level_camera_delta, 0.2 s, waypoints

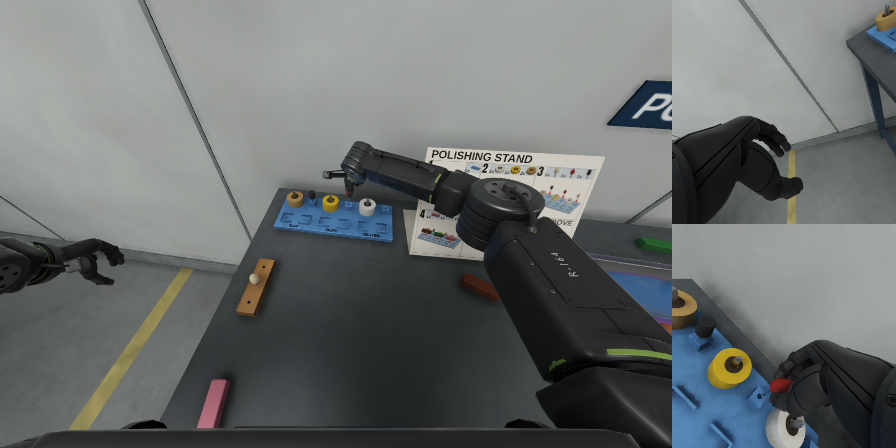R 44 469 556, 0 100 0, 3 0 100, 14, tips 12 27 104, 20 53 105, 5 53 105, -9 36 47, -18 35 43. L -469 416 241, 0 100 0, 32 0 -95, 35, tips 12 -15 104, 20 -63 105, 5 -63 105, -8 -34 56, -18 -33 50. Base. Head 0 48. Camera 559, 0 74 67, 100 0 0

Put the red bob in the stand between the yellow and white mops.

R498503499500500500486t501514496i499493498m499493498r500500500l500500500 Lt500500500i500499500m500500500r500500499l500500500 B500500500
